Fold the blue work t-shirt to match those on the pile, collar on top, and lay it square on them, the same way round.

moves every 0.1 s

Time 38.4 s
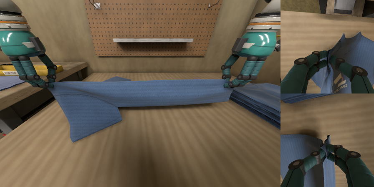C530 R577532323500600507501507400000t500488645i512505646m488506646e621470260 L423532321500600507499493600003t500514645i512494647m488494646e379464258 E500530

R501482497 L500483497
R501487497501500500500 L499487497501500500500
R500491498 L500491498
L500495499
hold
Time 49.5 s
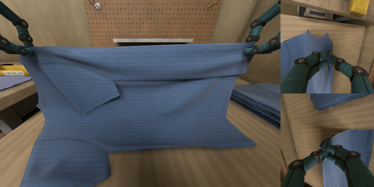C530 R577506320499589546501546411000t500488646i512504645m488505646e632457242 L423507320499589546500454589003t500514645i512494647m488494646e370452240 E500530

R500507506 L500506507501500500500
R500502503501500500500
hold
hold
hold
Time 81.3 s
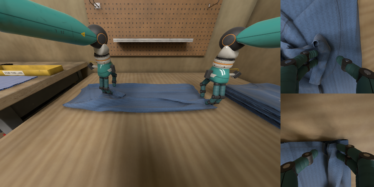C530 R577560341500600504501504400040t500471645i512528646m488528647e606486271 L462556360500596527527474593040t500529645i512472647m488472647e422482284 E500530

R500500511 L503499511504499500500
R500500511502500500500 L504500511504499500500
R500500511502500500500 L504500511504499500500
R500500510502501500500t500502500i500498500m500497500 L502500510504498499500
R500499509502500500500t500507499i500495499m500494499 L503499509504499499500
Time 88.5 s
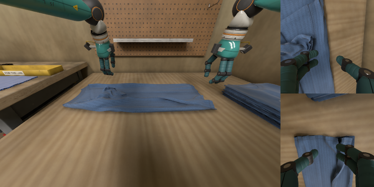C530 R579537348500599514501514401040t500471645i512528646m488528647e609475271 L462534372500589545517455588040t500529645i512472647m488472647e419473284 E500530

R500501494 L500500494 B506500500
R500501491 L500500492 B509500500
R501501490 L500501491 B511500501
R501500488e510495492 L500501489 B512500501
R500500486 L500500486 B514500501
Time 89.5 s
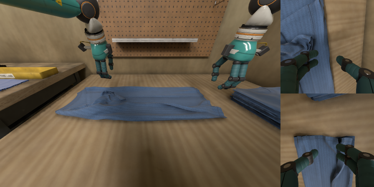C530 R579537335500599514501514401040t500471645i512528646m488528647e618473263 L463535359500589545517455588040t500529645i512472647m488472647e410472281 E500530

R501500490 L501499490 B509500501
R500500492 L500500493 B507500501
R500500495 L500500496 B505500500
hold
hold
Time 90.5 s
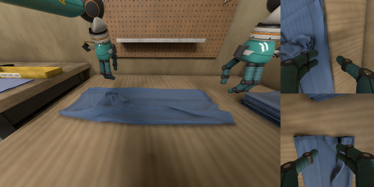C530 R586537326501599514494514401040t500471645i512528646m488528647e622473253 L472535358503589545522456587040t500529645i512472647m488472647e412471286 E504530

E551500
hold
hold
hold
hold
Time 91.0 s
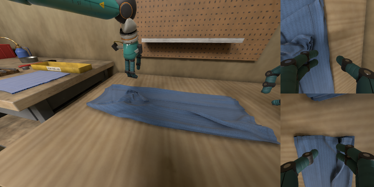C530 R602537309504599514477514404040t500471645i512528646m488528647e625473231 L495535361511589544537456581040t500529645i512472647m488472647e423471301 E514530

hold
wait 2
L498503500498500500500t500502500i500498500m500498500
L497505500496499501500
L495508499494499501500
L494510499491499502500
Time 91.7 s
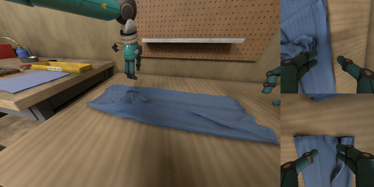C530 R602537309504599514477514404040t500471645i512528646m488528647e625473231 L494537361510591539537460584043t500531645i512470647m488470647e424472301 E514530

L492513500489498502500
L492514500488498502500
L491516499488498503500
L491515499488498503500
L492514499489499502500
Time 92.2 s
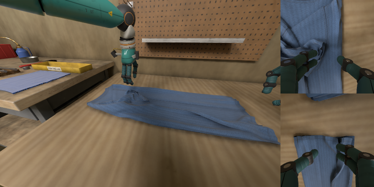C530 R602537309504599514477514404040t500471645i512528646m488528647e625473231 L489544360504598519535481592044t500531645i512470647m488470647e430475302 E514530

L493512500490499501500
L495509500493499501500
L497506500495499501500
hold
hold
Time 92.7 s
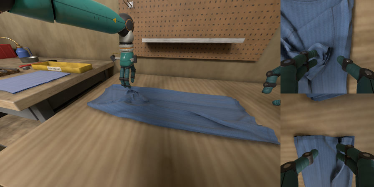C530 R602537309504599514477514404040t500471645i512528646m488528647e625473231 L487549360502600506534493594044t500531645i512470647m488470647e435478302 E514530

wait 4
L499500501
hold
hold
hold
L501502500500501501500t500495500i500505500m500505500
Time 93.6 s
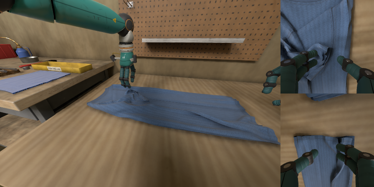C530 R602537309504599514477514404040t500471645i512528646m488528647e625473231 L486549360502600507534493594044t500531645i512470647m488470647e435478302 E514530

L502504500499502501500
L503505500498504501500t500495500i500505500m500505500
L503506499498505500500t500496499i500503499m500503499
L504509499498506501500t500488497i500509498m500509498
L503510500498507501500t500496499i500503499m500503499
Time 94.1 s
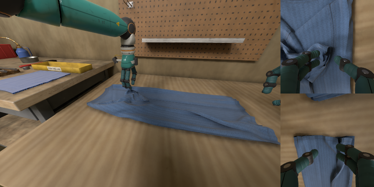C530 R602537309504599514477514404040t500471645i512528646m488528647e625473231 L488552360501600504541496591027t500522644i512477646m488477646e440480301 E514530

L503510500498506501500t500503501i500499501m500499501
L501511500498504501500
L500511500499503500500
L500511500499502500500
L500510500499502500500i500499500
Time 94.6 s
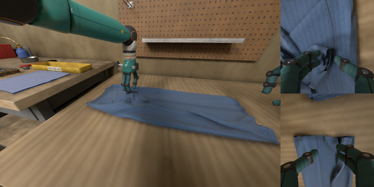C530 R602537309504599514477514404040t500471645i512528646m488528647e625473231 L488557360500600501548499588030t500524645i512477647m488477647e445483301 E514530

L500509500
L500506500500501500500
L500504500
hold
L500501500
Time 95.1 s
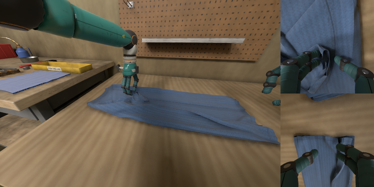C530 R602537309504599514477514404040t500471645i512528646m488528647e625473231 L488561360500600500550500587031t500525645i512476647m488477647e446485300 E514530

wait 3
Lt500497500i500504500m500504500
Lt500496500i500505500m500505500
Lt500496500i500505500m500505500
Lt500496500i500505500m500505500
Lt500496500i500505500m500505500
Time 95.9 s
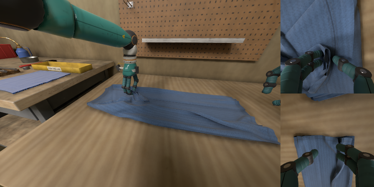C530 R602537309504599514477514404040t500471645i512528646m488528647e625473231 L488561360500600500550500587021t500520645i512482647m488482647e446485300 E514530

Lt500496500i500505500m500505500
Lt500496500i500505500m500505500
Lt500496500i500505500m500505500
Lt500496501i500505500m500505500
Lt500496501i500506500m500506500
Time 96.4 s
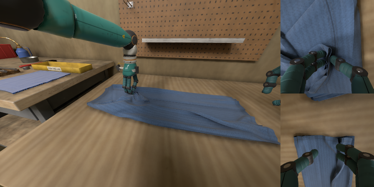C530 R602537309504599514477514404040t500471645i512528646m488528647e625473231 L488561360500600500550500587008t500514645i512489647m488489647e446485300 E514530

Lt500495500i500506500m500506500
Lt500494500i500506500m500506500
Lt500494500i500506500m500506500
Lt500494499i500506499m500506499
Lt500493499i500506499
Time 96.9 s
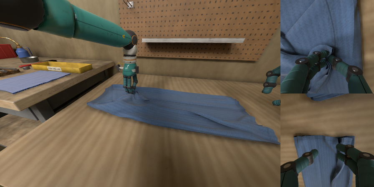C530 R602537309504599514477514404040t500471645i512528646m488528647e625473231 L488561360500600500550500587000t500509647i512495648m488495648e446485300 E514530

Lt500485493i500512494m500513494
Lt500473484i500522488m500522488
Lt500464475i500530482m500530482
Lt500465475
Li500529482
Lt500466476
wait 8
L500496500
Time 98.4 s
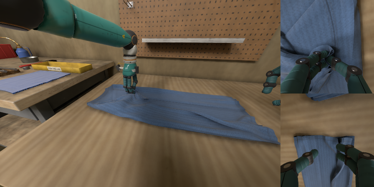C530 R602537309504599514477514404040t500471645i512528646m488528647e625473231 L488561360500600500550500587000t500507646i512496648m488497647e446485300 E514530

L500491500501500501500
L499484500502500501500
L499480498502501501500
L498476497503500502500
L498474496503500502500
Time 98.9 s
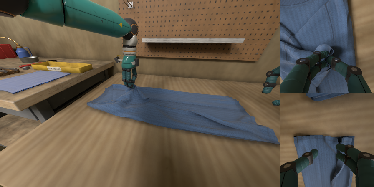C530 R602537309504599514477514404040t500471645i512528646m488528647e625473231 L488550359498600504550497587000t500507646i512496648m488497647e441479301 E514530

L498473495503500501500
L498474494503500501500
L497474493503499502500
L497475491502498503500
L497476488501498503500
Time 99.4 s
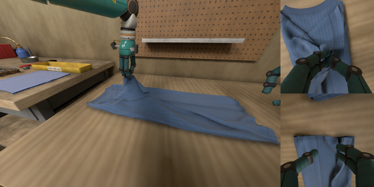C530 R602537309504599514477514404040t500471645i512528646m488528647e625473231 L487536355494599510549495587000t500507646i512496648m488497647e433471302 E514530

L497476486501498503500
L495476484502497503500
L494476483502497502500
L494478481502498502500
L495479480501498503500
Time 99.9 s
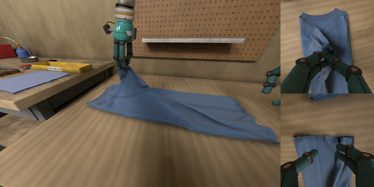C530 R602537309504599514477514404040t500471645i512528646m488528647e625473231 L484524346489599513545493589000t500507646i512496648m488497647e426463301 E514530

L495482480501497503500
L494484480502497503500
L494485479502496503500
L494486479501495503500
L494487478501495502500
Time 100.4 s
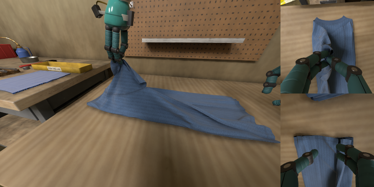C530 R602537309504599514477514404040t500471645i512528646m488528647e625473231 L481515335483597515539493592000t500507646i512496648m488497647e421457300 E514530

L493487476501495502500
L493488474501495503500
L493489474501495503500
L493491474501495502500
L493493474501495502500e495486496
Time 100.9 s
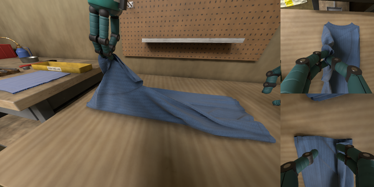C530 R602537309504599514477514404040t500471645i512528646m488528647e625473231 L477509321478596516530491595000t500506646i512496648m488498647e416453298 E514530

L494496474500495502500e497482495
L494499474500495502500e496488496
L493501475500495501500e494495497
L493503475500495500500
R500500500 L493503474501494499500
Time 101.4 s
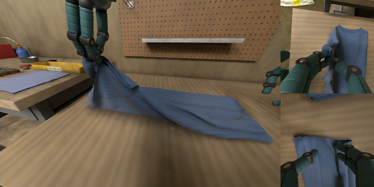C530 R602537309504599514477514404040t500471645i512528646m488528647e625473231 L473509306475596514521491597000t500506646i512496648m488498647e414448296 E514530

L493505474501494499500
L494506476500495500500
L495506480500496500500
L496505485
L497504490500498500500
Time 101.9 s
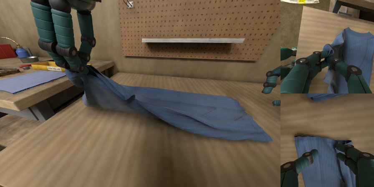C530 R602537309504599514477514404040t500471645i512528646m488528647e625473231 L471512295474596514514490598000t500506646i512496648m488498647e411448295 E514530

L499502495
hold
hold
L500500500
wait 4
L500500499
hold
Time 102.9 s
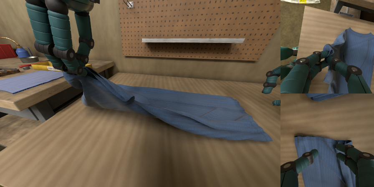C530 R602537309504599514477514404040t500471645i512528646m488528647e625473231 L470512294474596513513490599000t500506646i512496648m488498647e411448295 E514530

hold
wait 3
L500502498499499499500
L500505495499499498500
L499508491498498497500
L499510489497497496500
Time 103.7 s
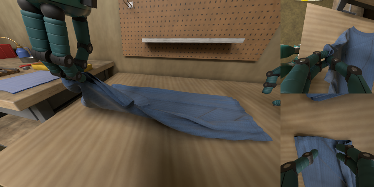C530 R602537309504599514477514404040t500471645i512528646m488528647e625473231 L470515292477597510510492599000t500506646i512496648m488498647e410450295 E514530

L499512486497496495500
L499514485496496495500
L498516484496496494500
L498516485496495494500
L498516485496495495500
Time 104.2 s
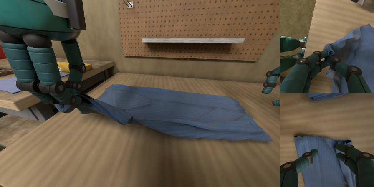C530 R602537309504599514477514404040t500471645i512528646m488528647e625473231 L470523283487599502501498600000t500506646i512496648m488498647e405455294 E514530

L498516485496496495500
L498517485495496495500
L499517486495496495500e490508496
L499517486495496495500
L498517486495496495500
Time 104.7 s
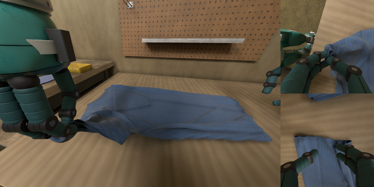C530 R602537309504599514477514404040t500471645i512528646m488528647e625473231 L469532275496600493494507600000t500506646i512496648m488499647e400460292 E514530

L498518487495496495500
L498517487495496495500
L499517487495496495500
L499518488495496495500
L498517489495496496500
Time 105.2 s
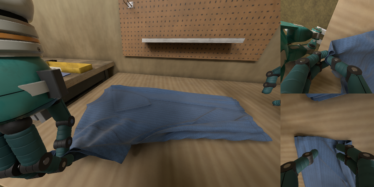C530 R602537309504599514477514404040t500471645i512528646m488528647e625473231 L469542268506598484487517598000t500506646i512496648m488499647e394467289 E514530

L498515491496497497500
L499511493497498497500
L499507495498498498500
L499504497
hold
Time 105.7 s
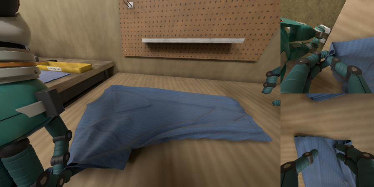C530 R602537309504599514477514404040t500471645i512528646m488528647e625473231 L468546265510598480485521596000t500506646i512496648m488499647e390471287 E514530

L501500500
hold
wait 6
R498502497502501500500t500501500m500499500
R496503493504502500500t500508498i500495499m500493498
R494505488506503499500t500503500i500498500m500497500
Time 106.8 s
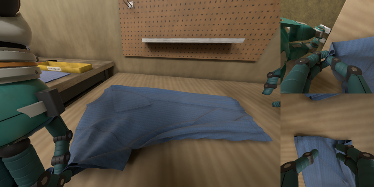C530 R601538308504599517475517405036t500473645i512527646m488526646e626473229 L468546265510598480485521597000t500506646i512496648m488499647e391471287 E514530

R491508484508504499500t500508498i500494499m500493499
R489510481510504499500t500498501i500500501m500501501
R488511478511505499500
R487512477512505499500
R487512478512505500500
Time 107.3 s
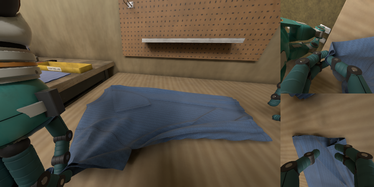C530 R596543298509593535468535412033t500474645i512525647m488524647e631474216 L468546265510598480485521597000t500506646i512496648m488499647e391471287 E514530

R488510480511505500500
R489508483509504499500
R492507487506503499500
R495505491504502500500
R498503495
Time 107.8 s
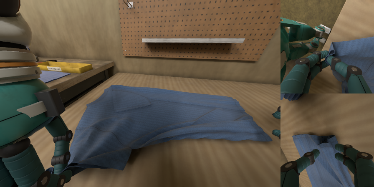C530 R591547290512587548463549421034t500474645i512525647m488525647e633477209 L468546265510598480485521597000t500506646i512496648m488499647e391471287 E514530

R499501498501500500500
R500500500
hold
E498500
E481500
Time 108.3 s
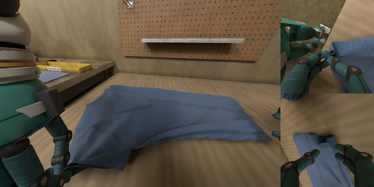C530 R590547290512587549463549421034t500474645i512525647m488525647e633477209 L468546265510598480484521596000t500506646i512496648m488499647e390471286 E514530

E452500
E423500
E409500
E418500
E445500
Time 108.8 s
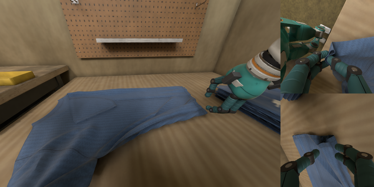C530 R560547319493587550496549413034t500474645i512525647m488525647e630477261 L456546250516598485449521583000t500506646i512496648m488499647e376471240 E492530

hold
hold
hold
hold
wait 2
R499501500501499499500
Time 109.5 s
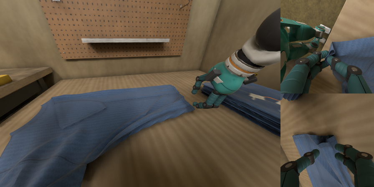C530 R554547323490586549501550413034t500474645i512525647m488525647e627477269 L455546247517598486444521580000t500506646i512496648m488499647e376471232 E488530

R497503500503497499500
R495505500504495498500
R494506501506493496500
R494507502507492495500
R494508502508491495500
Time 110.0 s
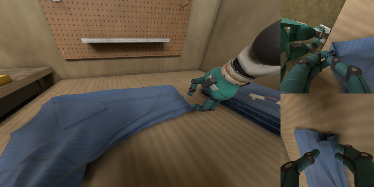C530 R551550324489582556515557419034t500474645i512525647m488525647e626480269 L455546247517598486444521580000t500506646i512496648m488499647e376471232 E488530

R494508503509490496500
R495509503508491496500
R497509504506494497500
R497509505504496498500
R497510506503498498500
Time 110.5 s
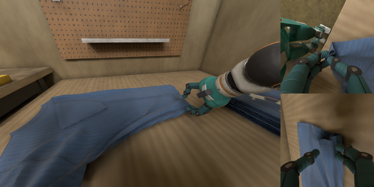C530 R549555326486576564528565429034t500474645i512525647m488525647e625485269 L455546247517598486444521580000t500506646i512496648m488499647e376471232 E488530

R498509507502499499500
R498507506502499500500
R498505506
R498503505
R499502504
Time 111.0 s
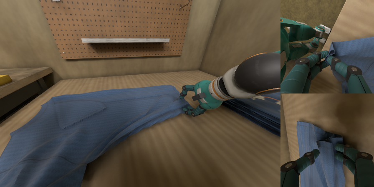C530 R548558329486574565529566431034t500474645i512525647m488525647e623489270 L455546247517598486444521580000t500506646i512496648m488499647e376471232 E488530

R499501502
hold
hold
hold
R499500502
R499500504
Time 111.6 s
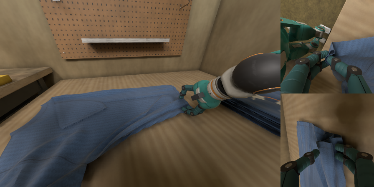C530 R547558330485574565529566431034t500474645i512525647m488525647e623489271 L455546247517598486444521580000t500506646i512496648m488499647e376471232 E488530

R498500505
R498500505500500499500
R499500504
R499500504
hold
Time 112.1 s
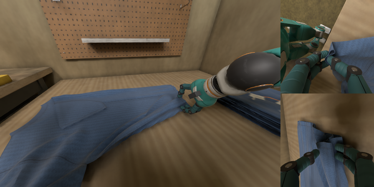C530 R546558333486574565529566431034t500474645i512525647m488525647e622489272 L455546247517598486444521580000t500506646i512496648m488499647e376471232 E488530

hold
hold
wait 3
R500500502495500499500
R500501503491500498500
R499501503490500498500
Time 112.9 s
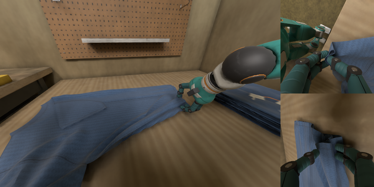C530 R546558333488580559530560426034t500474645i512525647m488525647e620488274 L455546247517598486444521580000t500506646i512496648m488499647e376471232 E488530

R499502502489500498500
R499501503489500498500
R499501503489500498500
R500501502489500498500
R500501502490500498500
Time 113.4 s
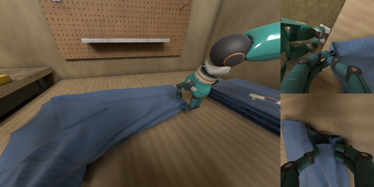C530 R546559334491590542532542415034t500474645i512525647m488525647e616484279 L455546247517598486444521580000t500506646i512496648m488499647e376471232 E488530

R499501502494500499500
hold
hold
hold
R501500498501500500500t500505500i500494500m500494500
R502500496502500500500
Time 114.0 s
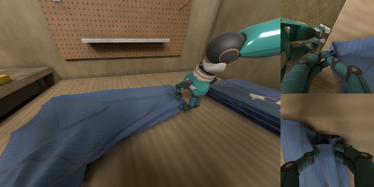C530 R546559334491592539533539414031t500475645i512524647m488524647e615483280 L455546247517598486444521580000t500506646i512496648m488499647e376471232 E488530

R502501496503500500500t500505500i500494500m500494500
R501501496504500500500t500505500i500494500m500494500
R502501496504500501500t500505500i500494500m500494500
R502501496505500501500t500505500i500494500m500494500
R501501497506500501500t500505500i500494500m500494500
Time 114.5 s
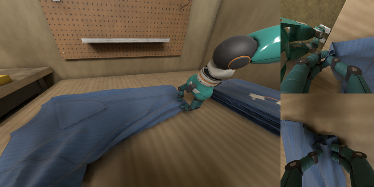C530 R547560332491589545532546417014t500483645i512514647m488514647e618484278 L455546247517598486444521580000t500506646i512496648m488499647e376471232 E488530

R501502496506500501500t500505500i500494500m500494500
R502502496507500502500t500505500i500494500m500494500
R501502496509500502500t500505500i500494499m500494499
R501502496509500502500t500505500i500494499m500494499
R501502495509500502500t500505500i500494500m500494500
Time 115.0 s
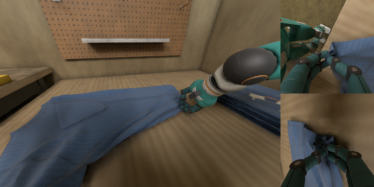C530 R548561330488581558531558425000t500490646i512506647m488506647e621487274 L455546247517598486444521580000t500506646i512496648m488499647e376471232 E488530

R502502496509500502500t500506500i500495500m500495500
R501503497509500502500t500507499i500494499m500495499
R501502498t500515493i500488495m500488495
R500500499502500500500t500527484i500478488m500478488
R500500500t500536475i500471482m500471482
